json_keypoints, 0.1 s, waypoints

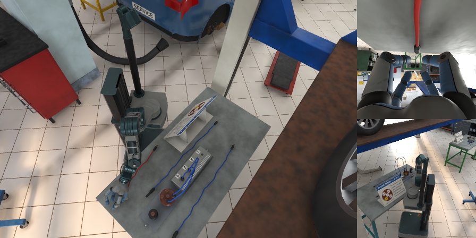R -88 -651 55, -36 -70 -61, 44 -71 55, 45, tips 0 -32 157, 32 0 157, 0 32 158, -31 0 157. Base. Camera 264 -809 1363, 1 52 -86, 100 6 4
{"arm": {"points": [-45.2, -566.9, 128.6, -102.5, -628.4, 37.0, -74.2, -674.1, 72.9], "thumb": [0.0, -31.9, 157.1], "index": [32.0, 0.0, 157.3], "middle": [0.0, 31.6, 157.6], "ring": [-31.2, 0.0, 157.0]}, "base": [0.0, 0.0, 0.000]}

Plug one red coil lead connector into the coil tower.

{"arm": {"points": [-45.2, -569.2, 121.7, -101.8, -630.3, 29.4, -74.3, -676.6, 66.2], "index": [32.6, 0.0, 157.1], "middle": [0.0, 31.6, 157.7], "ring": [-31.6, 0.0, 157.1]}, "base": [0.5, 0.0, 0.000]}
